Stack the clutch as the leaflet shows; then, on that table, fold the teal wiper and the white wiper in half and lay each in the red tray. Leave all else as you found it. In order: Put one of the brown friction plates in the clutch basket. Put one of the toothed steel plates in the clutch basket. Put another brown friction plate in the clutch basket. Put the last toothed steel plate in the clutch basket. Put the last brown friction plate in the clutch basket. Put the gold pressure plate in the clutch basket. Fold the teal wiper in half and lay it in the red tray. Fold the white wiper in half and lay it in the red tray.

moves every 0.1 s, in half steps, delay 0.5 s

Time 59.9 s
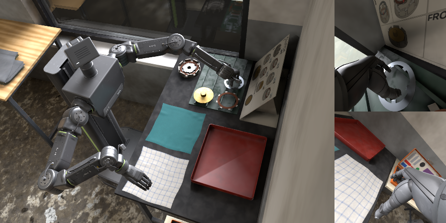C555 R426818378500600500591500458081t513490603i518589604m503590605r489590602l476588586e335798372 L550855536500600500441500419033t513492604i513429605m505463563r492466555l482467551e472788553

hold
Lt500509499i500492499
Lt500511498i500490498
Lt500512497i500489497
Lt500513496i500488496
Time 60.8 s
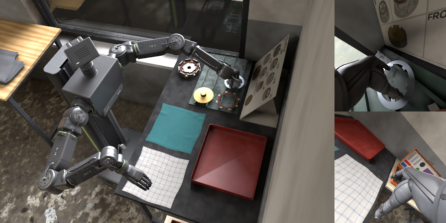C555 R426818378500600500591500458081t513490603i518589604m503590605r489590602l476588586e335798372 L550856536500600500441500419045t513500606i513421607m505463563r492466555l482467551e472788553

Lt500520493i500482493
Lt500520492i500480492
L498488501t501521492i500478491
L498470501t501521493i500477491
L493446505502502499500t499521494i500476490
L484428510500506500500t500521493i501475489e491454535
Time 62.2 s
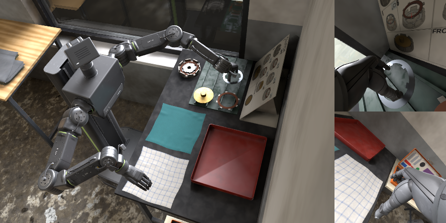C555 R426818378500600500591500458081t513490603i518589604m503590605r489590602l476588586e335798372 L542843541501600501429501430044t516498605i513419606m505463563r492466555l482467551e467778570

L386500561498570501500t499528491
L388498562498570501500t499530490
L388498562500570500500t497530489
L388498562500570500500t497531489
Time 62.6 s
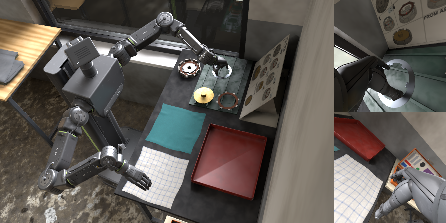C555 R426818378500600500591500458081t513490603i518589604m503590605r489590602l476588586e335798372 L525843551501600501408501461043t516496606i513416605m505463563r492466555l482467551e451780595

L394500560500568500500t497532488
L403500555500562500500t496533487
L419504547500550500500t498534486
L435512538500538500500t500534486
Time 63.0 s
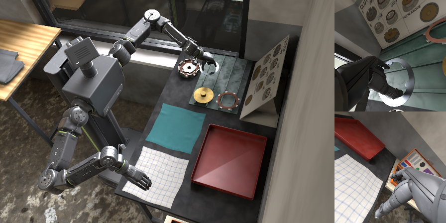C555 R426818378500600500591500458081t513490603i518589604m503590605r489590602l476588586e335798372 L510843559501600500400501493044t515496606i513416605m505463563r492466555l482467551e429792612

L451522530500524500500t502534486
L465530521i502472485
L476530515
L486522507
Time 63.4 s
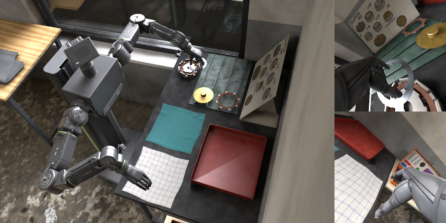C555 R426818378500600500591500458081t513490603i518589604m503590605r489590602l476588586e335799372 L494843568501600500404501528044t512497606i512417606m505463563r492466555l482467551e407800617

Li503472485
hold
hold
L498500501i502472484
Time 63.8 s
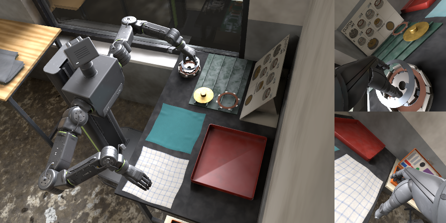C555 R426818378500600500591500458081t513490603i518589604m503590605r489590602l476588586e335799372 L486847572501600500409501541044t514497607i512417606m505463563r492466555l482467551e399802618

hold
hold
L498500501501500504500i501471484
L498502501502498506500
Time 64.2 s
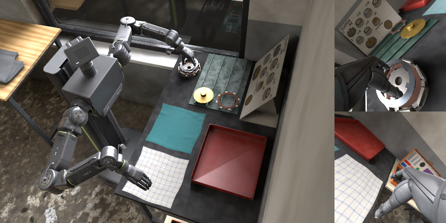C555 R426818378500600500591500458081t513490603i518589604m503590605r489590602l476588586e335799372 L485849573501600500409501541044t514497607i513417606m505463563r492466555l482467551e398802618

L497504499503498509500
L497506499503496509500
L497506499503498509500
L497506499503498508500
L497510499i501471483
L497512499
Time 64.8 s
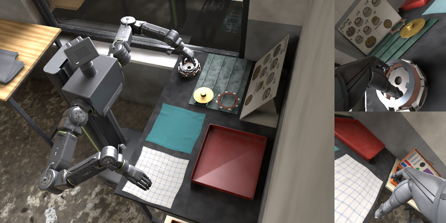C555 R426818378500600500591500458081t513490603i518589604m503590605r489590602l476588586e335799372 L485849573499600500409499541044t514497607i513417606m505463563r492466555l482467551e399801618

hold
hold
hold
hold
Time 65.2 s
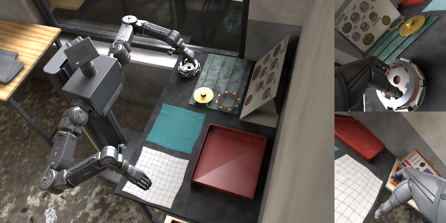C555 R426818378500600500591500458081t513490603i518589604m503590605r489590602l476588586e335799372 L485851573493600502408493539044t514497607i513417606m505463563r492466555l482467551e402800618

Lt499520494i501485494
Lt499505497i500502499
Lt499499498i500509500
Lt499497498
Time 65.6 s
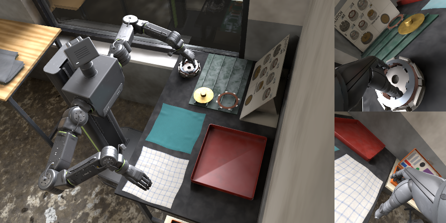C555 R426818378500600500591500458081t513490603i518589604m503590605r489590602l476588586e335799372 L485852573493600502408493539044t514497607i512417606m505463563r492466555l482467551e402800618

Lt499494500i500506499
Lt500498500i500499499
Lt500498500i500502500
Lt500494500i500507500m500500499l500500499
Lt501476497i502525497m500500497r500500498l500500498
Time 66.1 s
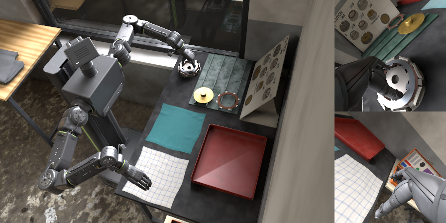C555 R426818378500600500591500458081t513490603i518589604m503590605r489590602l476588586e335799372 L485852573493600502408493539042t513498605i512423607m505463563r492466555l482467551e402800618

Lt500501500i500501500m500500499r500500501l500500499
Lt500506500m500500501r500500501
Ll500500501
Lm500500501
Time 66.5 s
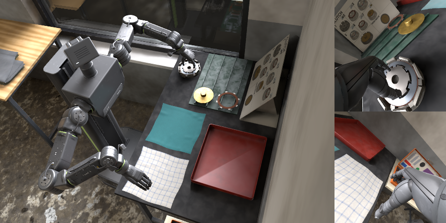C555 R426818378500600500591500458081t513490603i518589604m503590605r489590602l476588586e335799372 L485852573493600502408493539036t513493605i512426606m505463563r492466555l482467551e402800618

hold
hold
L498482501
L499462498e499506498
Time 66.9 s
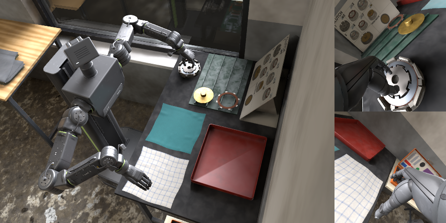C555 R426818378500600500591500458081t513490603i518589604m503590605r489590602l476588586e335799372 L485852573493600502408493539031t513491605i513430606m505463562r492466556l482467550e402800618

L508444487501506497500
L521438469501514497500
L543454441501526496500
L563474414501538496500
L578492395502546493500
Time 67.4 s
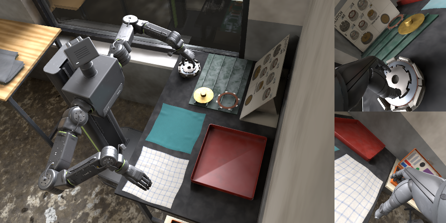C555 R427818378500600500591500458081t513490603i518589604m503590605r489590602l476588586e335799372 L485850573493600502408493539033t513492605i512429606m505463563r492466556l482467550e402800618

L585500386501550491500
L586502383500552489500
L587502380500552489500
L587502380500554489500
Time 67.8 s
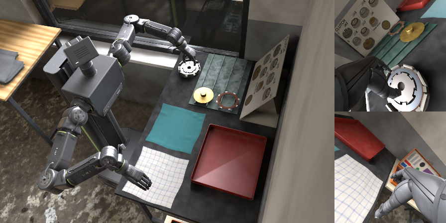C555 R426818378500600500591500458081t513490603i518589604m503590605r489590602l476588586e335798372 L490842565495600503413494550033t513492605i512429606m505463563r492466556l482467550e411797617

L589502380500554489500
L589504380500552489500e620464395
L590502382500552489500e612476385
L586502383500550489500e601488378
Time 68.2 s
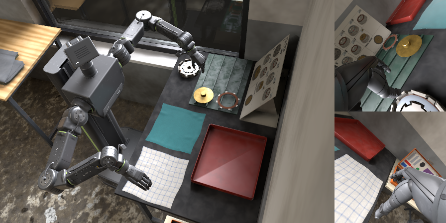C555 R427818378500600500591500458081t513490603i518589604m503590605r489590602l476588586e335798372 L503842549500600505428496569033t513492605i512429606m505463563r492466556l482467550e432789610

L584502388499550490500e589502373
L574502398499544490500e576516378
L563502412499538492500e560522388
L548500430500530494500
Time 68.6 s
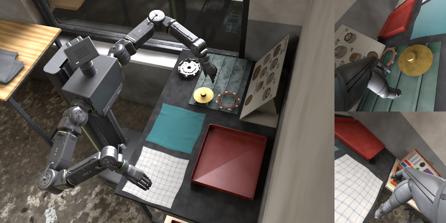C555 R427818378500600500591500458081t513490603i518589604m503590605r489590602l476588586e335798372 L517843530505600505451498587033t513492605i512429606m505463563r492466556l482467550e452783594

L535500450498522494500
L521502469499514496500
hold
L503502497
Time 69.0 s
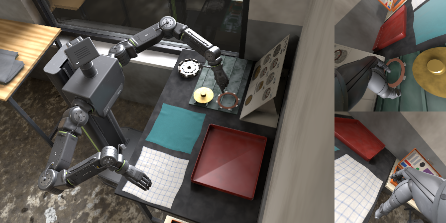C555 R427818378500600500591500458081t513490603i518589604m503590605r489590602l476588586e335798372 L531843513511599503475499597033t513492605i512429606m505463563r492466556l482467550e465784575

hold
hold
hold
hold
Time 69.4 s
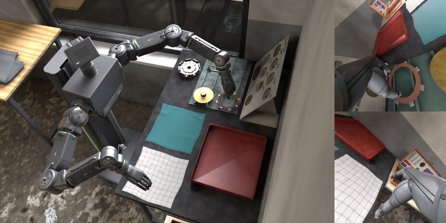C555 R426818378500600500591500458081t513490603i518589604m503590605r489590602l476588586e335798372 L536844505513599502487500599033t513492605i512429606m505463563r492466556l482467550e469786566

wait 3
L496514501
L495530498
L494540496499500498500
L494542496
L497536497
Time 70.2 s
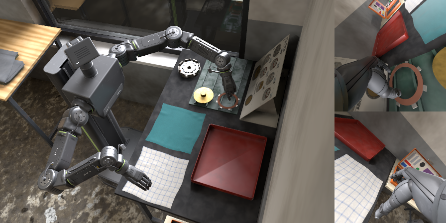C555 R426818378500600500591500458081t513490603i518589604m503590605r489590602l476588586e335798372 L537844505513599501488500599033t513492605i512429606m505463563r492466556l482467550e469786566

L497532499
L497526499
L498524501
L498516501
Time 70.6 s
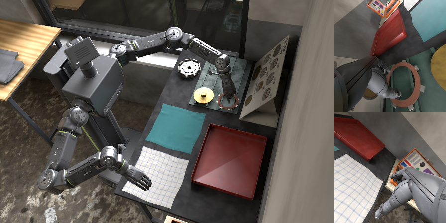C555 R426818378500600500591500458081t513490603i518589604m503590605r489590602l476588586e335798372 L536850504514599501488500599033t513492605i512429606m505463563r492466556l482467550e469789565

hold
hold
hold
hold
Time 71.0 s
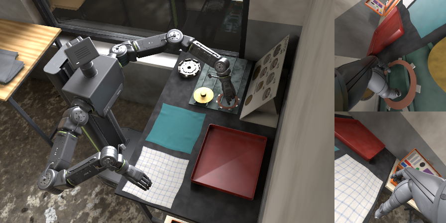C555 R426818378500600500591500458081t513490603i518589604m503590605r489590602l476588586e335798372 L536854504514599501488501599033t513492605i512429606m505463563r492466556l482467550e469792565

Lt500506500i500494500
Lt500512500i500488500
Lt500514499i500486499
Lt500510499
Lt500509499
Lt500510498i500491498
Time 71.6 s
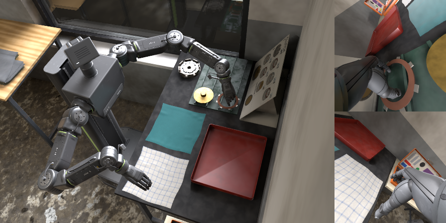C555 R426818378500600500591500458081t513490603i518589604m503590605r489590602l476588586e335798372 L536855504514599501488501599033t513492605i512429606m505463563r492466556l482467550e469793564

Lt500511497i500490497
Lt501512497i501488497
Lt501514496i501488496
Lt501515495i500486495
